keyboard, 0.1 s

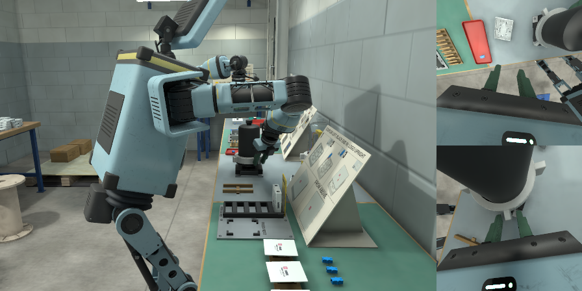R 171 429 1420, -24 86 45, 88 0 47, 30. L 98 221 1669, 0 100 2, -44 2 -90, 36. Base. Camera 506, 0 24 97, 100 1 0

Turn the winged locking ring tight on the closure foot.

R> r1 L> a4 f7 s9 i1 e6 j1
